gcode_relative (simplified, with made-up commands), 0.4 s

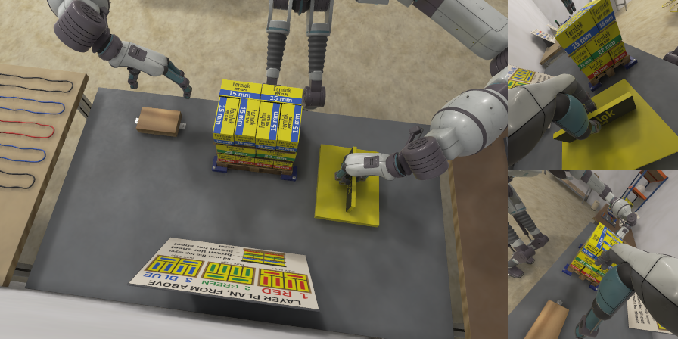R 521 -432 253, 4 3 -100, 7 100 4, 119, tips 21 -21 148, 30 136 150, 6 137 151. L 694 148 91, 1 0 -100, 7 100 0, 8, tips 21 -40 153, 29 -68 154, 5 -69 154. Camera 1075 -135 1037, -38 -2 -93, -6 100 1

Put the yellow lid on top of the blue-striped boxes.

T1 G91 G1 X2.0 Y-17.3 Z-4.0 A-0.7 B1.3 C0.1 S119.0
T2 G91 G1 X-3.8 Y-8.7 Z77.1 A0.0 B0.0 C2.8 S0.0
T2 M100 (thumb) 2.8 -20.0 -8.3
T2 M100 (index) -0.9 11.5 -5.6
T2 M100 (middle) 0.6 6.7 -3.0
